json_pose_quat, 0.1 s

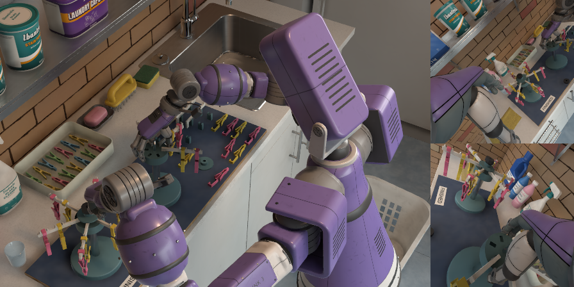R 528 -42 181, 0 0 -100, 59 81 0, 65, tips 15 6 125, 24 86 126, 7 86 125, -10 42 57. L 329 398 450, 0 0 -100, -92 39 0, 90, tips 15 6 124, 23 -99 125, 6 -99 125, -10 -40 66. Base. Camera -263 1072 1477, 35 -65 -68, -88 -48 1
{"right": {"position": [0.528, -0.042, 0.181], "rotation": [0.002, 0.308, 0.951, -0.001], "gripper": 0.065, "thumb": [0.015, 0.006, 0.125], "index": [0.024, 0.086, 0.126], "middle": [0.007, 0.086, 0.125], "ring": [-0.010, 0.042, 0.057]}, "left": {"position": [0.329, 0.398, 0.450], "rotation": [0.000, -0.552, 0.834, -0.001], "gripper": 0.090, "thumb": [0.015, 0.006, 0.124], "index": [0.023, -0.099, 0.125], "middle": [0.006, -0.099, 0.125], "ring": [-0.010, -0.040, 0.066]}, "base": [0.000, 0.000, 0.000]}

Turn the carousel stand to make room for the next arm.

{"right": {"position": [0.528, -0.041, 0.188], "rotation": [0.001, 0.387, 0.922, 0.001], "gripper": 0.050, "thumb": [0.018, 0.052, 0.115], "index": [0.022, 0.061, 0.122], "middle": [0.006, 0.062, 0.119]}, "left": {"position": [0.329, 0.399, 0.449], "index": [0.024, -0.099, 0.126], "middle": [0.006, -0.100, 0.126], "ring": [-0.010, -0.041, 0.066]}}
